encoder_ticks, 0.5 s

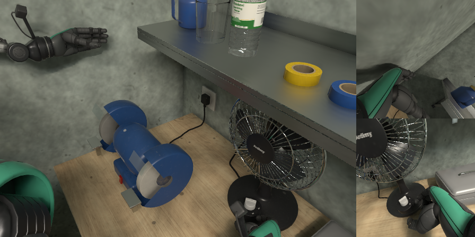R joints -49 31 58 111 72 -34 46, 312 -609 73, 70 31 -64, 41 -91 1, 27, tips 15 18 124, 15 76 125, 7 44 74, -10 40 66, -21 39 59. L joints 144 11 -139 93 158 23 75, 604 -123 426, 20 -98 -7, -98 -20 1, 96, tips 15 12 123, 21 -106 124, 4 -106 125, -13 -107 122, -28 -104 102. Torso joints 285. Camera -139 -508 697, 80 16 -58, 19 -98 0
1490,2401,2712,3312,2867,1666,2575,27,15,18,124,15,76,125,7,44,74,-10,40,66,-21,39,59,3685,2172,468,3110,3845,2312,2896,96,15,12,123,21,-106,124,4,-106,125,-13,-107,122,-28,-104,102,285

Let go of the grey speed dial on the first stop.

1493,2234,2812,3465,2889,1543,2521,27,15,18,124,15,75,125,7,44,74,-10,40,66,-21,39,59,3683,2170,467,3108,3845,2313,2896,96,15,12,123,21,-106,124,4,-106,125,-13,-107,122,-28,-104,102,286
